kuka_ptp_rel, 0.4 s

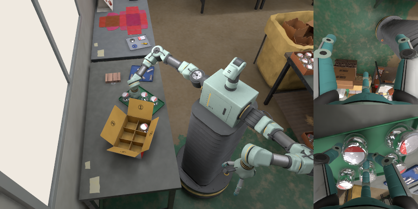R joints 65 92 -93 98 -122 78 -70, 282 -612 887, -8 -11 -99, -55 -83 13, 42, tips 0 -65 147, 10 5 147, -8 6 148. L joints 138 62 -111 111 -108 128 -88, 383 343 1241, 0 0 -100, 0 -100 0, 142, tips 0 82 147, 71 -41 147, -71 -41 147. Torso joints 440. Base. Camera 953 399 2345, -41 -46 -78, -74 67 -1

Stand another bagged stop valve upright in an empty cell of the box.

R: PTP_REL {A1 2.92, A2 3.17, A3 4.98, A4 3.16, A5 -1.91, A6 9.63, A7 -5.46}
R: GRIP(26.6)
L: PTP_REL {A1 0.28, A2 0.06, A3 -0.03, A4 0.01, A5 -0.01, A6 0.25, A7 -0.18}
SET_torso({t1 -1.2})
